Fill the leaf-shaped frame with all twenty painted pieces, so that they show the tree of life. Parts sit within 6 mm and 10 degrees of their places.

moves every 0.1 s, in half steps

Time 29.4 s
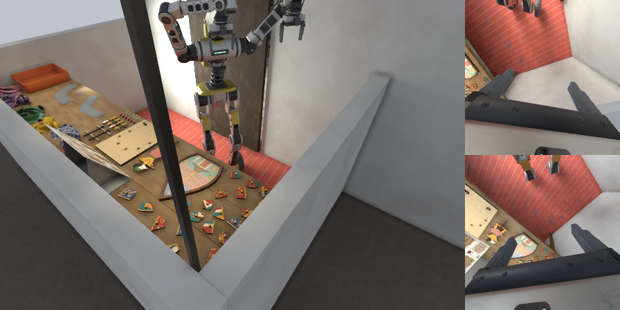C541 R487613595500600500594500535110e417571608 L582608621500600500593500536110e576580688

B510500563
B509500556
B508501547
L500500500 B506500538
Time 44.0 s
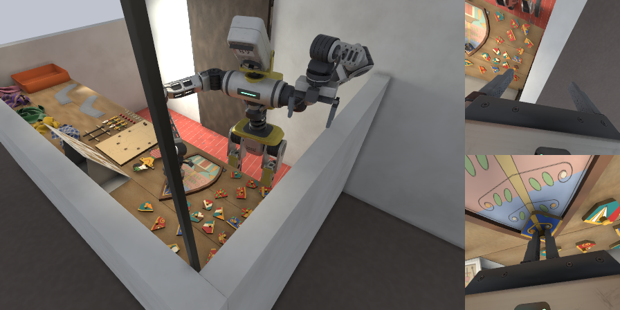C541 R420733452470591470571500430012e409641522 L559608414500600500587500452110e606580462

hold
hold
hold
R500498500
R500488500
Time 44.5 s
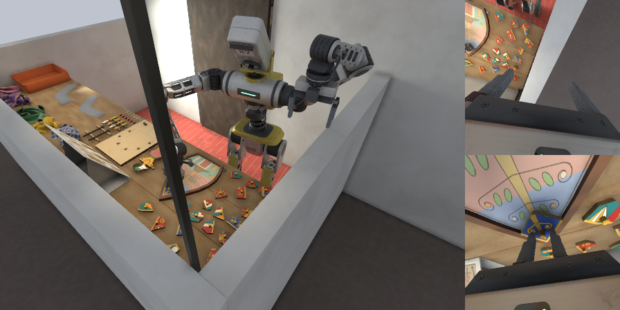C541 R420732452470591470571500430028e409641522 L559608414500600500587500452110e606580462

R502472495
R511454474500494500500
R522448449500488500518
R537462422500480500500
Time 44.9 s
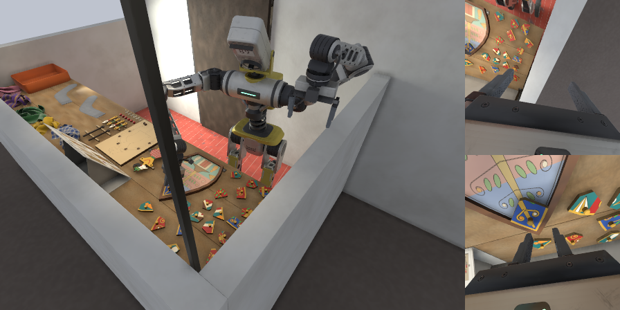C541 R423723445472591468575500434046e410637520 L559608414500600500587500452110e606580462

R548484402500476500500
R553496393500474500500
R551500394500474500500
R551500394498474501500
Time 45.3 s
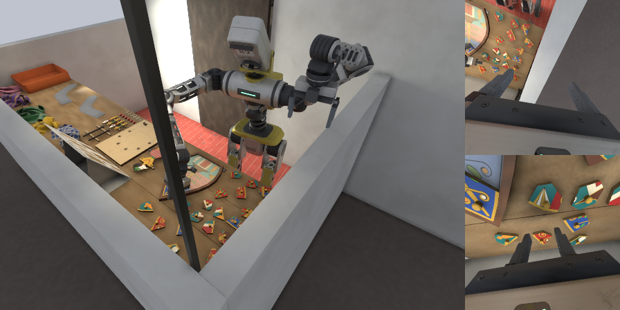C541 R434722423479591464586500450046e421639505 L559608414500600500587500452110e606580462

R550502397498474501500
R547504404500476500500
R539504418500480500500
R527502441498486501500
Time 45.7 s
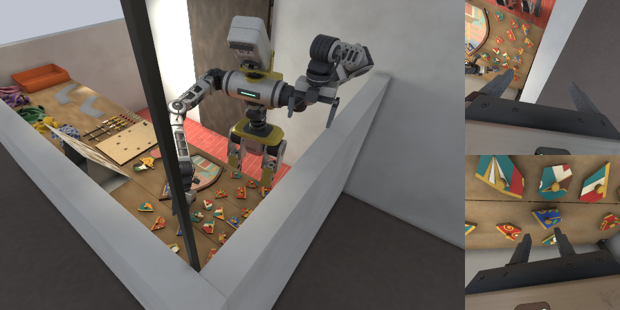C541 R443723404485591461593500464046e436645492 L559608414500600500587500452110e606580462

R516502465498492501500
R506506484498496501500
R500508496
hold
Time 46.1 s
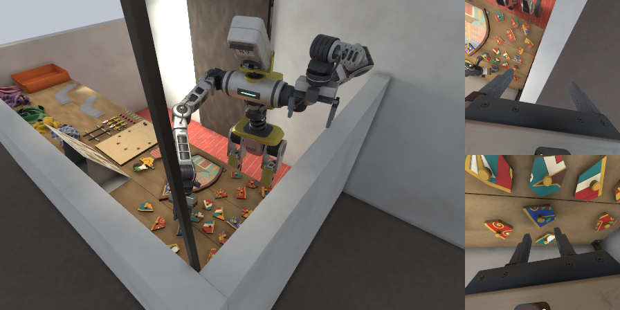C541 R445724401486590460594500467046e441648489 L559608414500600500587500452110e606580462

R498504501
hold
hold
R500518500
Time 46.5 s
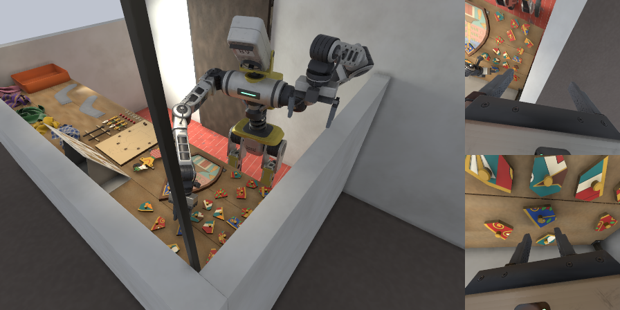C541 R445724400486590459594500467046e442649489 L559608414500600500587500452110e606580462

R500536500500500500486
R501546502
R500542500
R500532500
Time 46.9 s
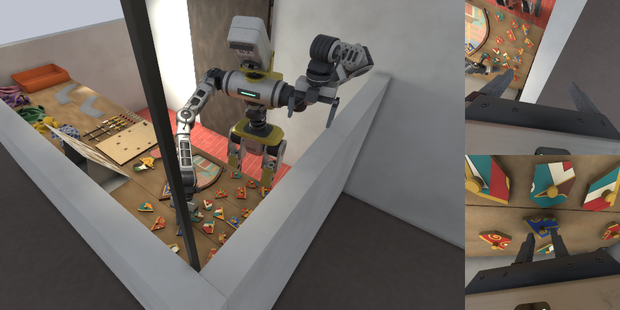C541 R445733401486590460594500467032e445654489 L559608414500600500587500452110e606580462

R500520500
R500510500
hold
hold
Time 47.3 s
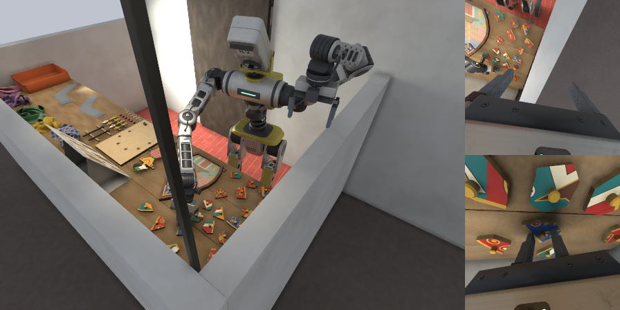C541 R445735401486590460594500467032e447656489 L559608414500600500587500452110e606580462

R500500500500500500468
hold
hold
hold
R500496500
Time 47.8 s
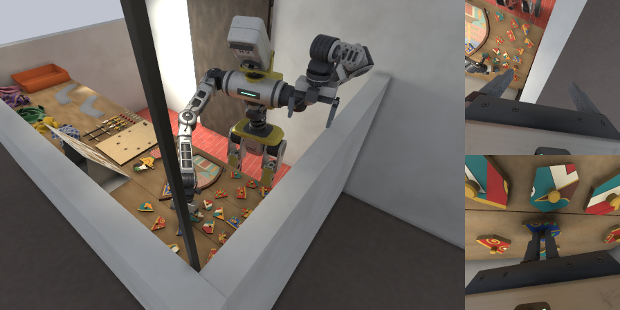C541 R445735401486590460594500467011e447656489 L559608414500600500587500452110e606580462

R500484500
R497466503
R491452525
R482444549
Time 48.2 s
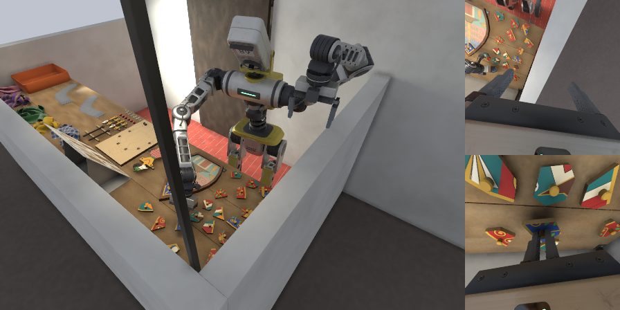C541 R444727404486590459594500467011e441651490 L559608414500600500587500452110e606580462

R472452577
R465470602
R460488617e410456581
R458498622e423466585
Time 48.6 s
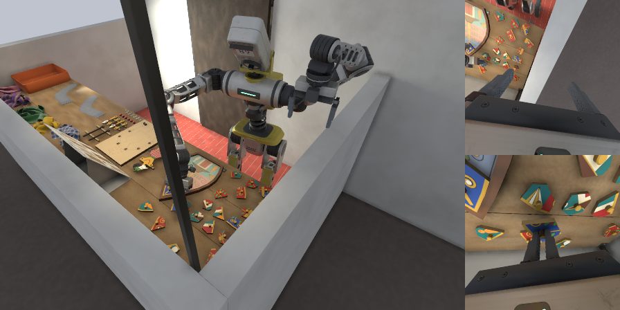C541 R436722425486590459594500467011e421639504 L559608414500600500587500452110e606580462

R458502622e430472592
R458502622
R458502622
R457500620
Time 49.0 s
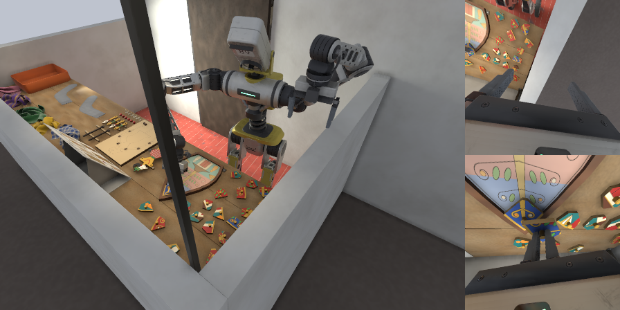C541 R427722451486590459594500467011e408635525 L559608414500600500587500452110e606580462

R460504612e463504613
R468506598e478514607
R476512571
R486518539
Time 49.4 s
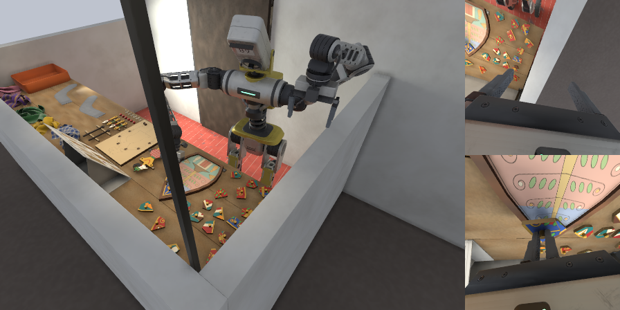C541 R421723469486590459594500467011e402636547 L559608415500600500587500452110e607579462

R495522513
R499518503
R500512500
hold
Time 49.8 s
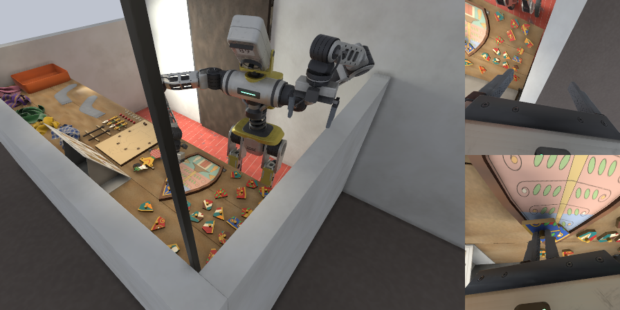C541 R420727470486590460594500467011e402638547 L559608414500600500587500452110e607579462

hold
R500500500
R499508503
R497516503
R499522503
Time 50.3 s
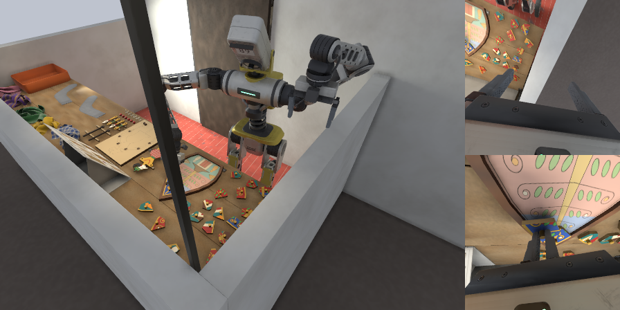C541 R420729470486590460594500467011e402639547 L559608414500600500587500452110e607579462

R500524500
R497520497
R494514496
R496506495
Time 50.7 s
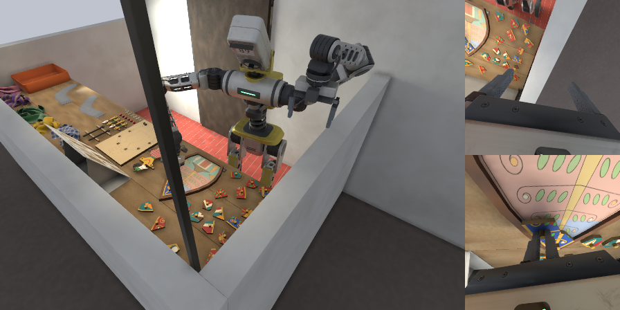C541 R419733470486590460594500467011e403641546 L559608414500600500587500452110e607579462

R499502498
hold
hold
R500500500500500500517
hold
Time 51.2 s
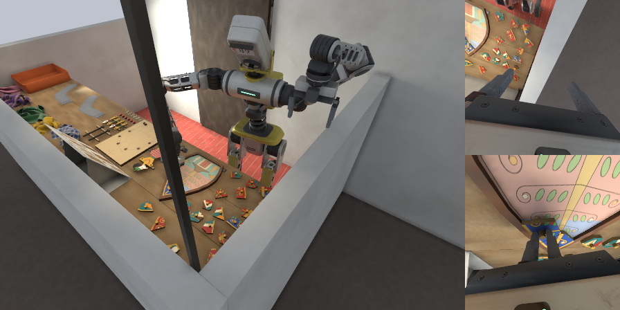C541 R419733470486590460594500467028e403641545 L559608414500600500587500452110e607579462

hold
hold
R500492500
R500480500
R492462486500504500500
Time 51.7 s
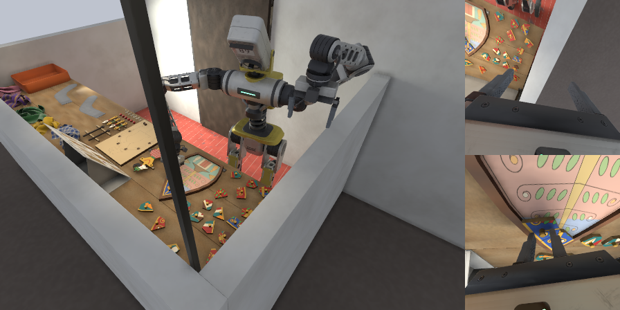C541 R419731470486590460594500467028e402640546 L559608414500600500587500452110e607579462

R477450462504512498500
R461456434507520497510
R450476412509526496500
R446494401509528496500
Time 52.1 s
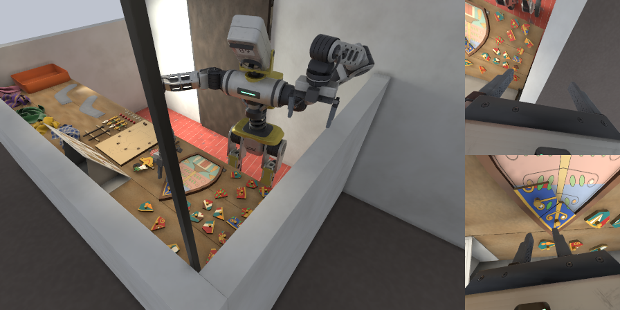C541 R412723457483592466589500455038e404636536 L559608414500600500587500452110e607579462

R443500400507530497500
R445504406507530495500
R451510414507526495500
R457520425505522496500
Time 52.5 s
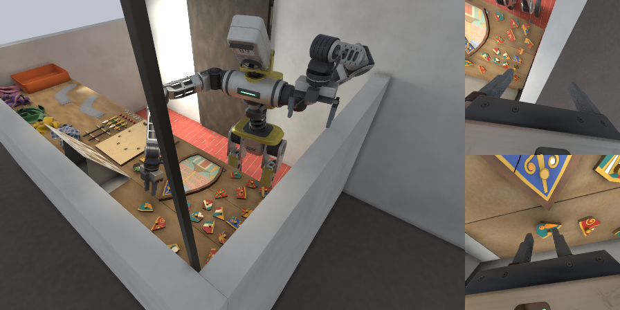C541 R401723437480595475578500437038e412641516 L559608414500600500587500452110e607579462

R467538442503518497500
R477552462504512498500
R489548483503506501500
R494534496
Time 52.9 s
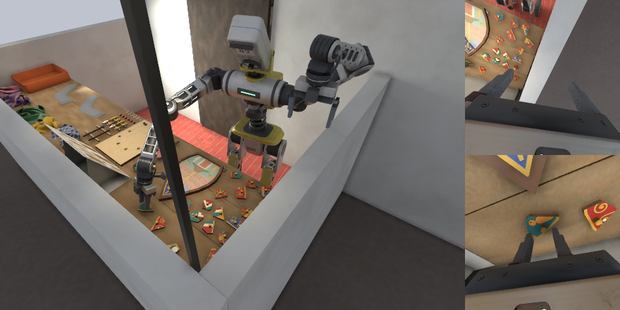C541 R396732428480596479572500430038e424651503 L559608414500600500587500452110e607579462

R496522502
R498514501
R498506501
hold
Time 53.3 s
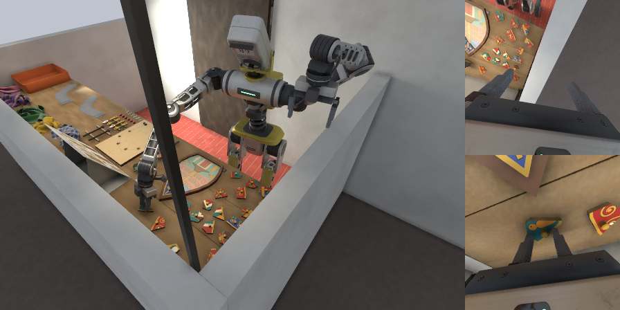C541 R396735428479596479571500430038e426653503 L559608414500600500587500452110e607579462

hold
hold
R500502500500500500462
hold
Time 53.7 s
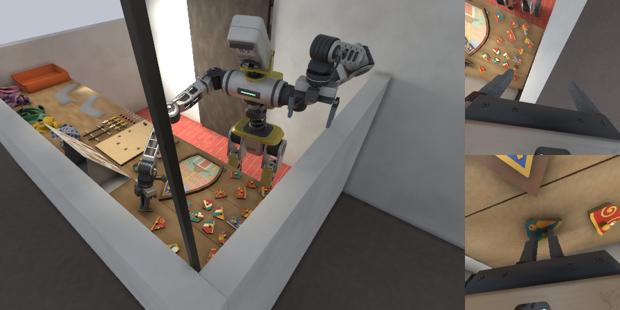C541 R395735428479596479571500430011e426654503 L559608414500600500587500452110e607579462

hold
hold
R500498500
R500484500
R503466503500498500500
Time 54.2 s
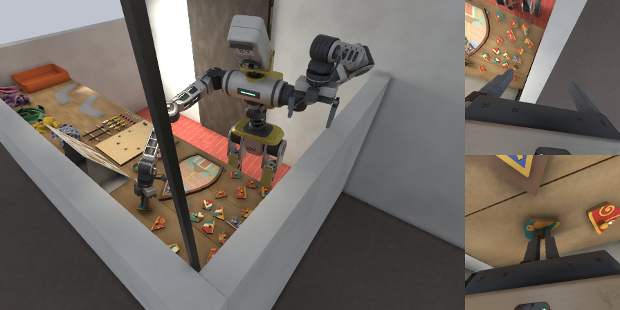C541 R396733428479596479572500430011e425653503 L559608414500600500587500452110e607579462

R521450515500490500500
R540444529500480500500e447434548
R560452544499470498500
R577470559501462497500
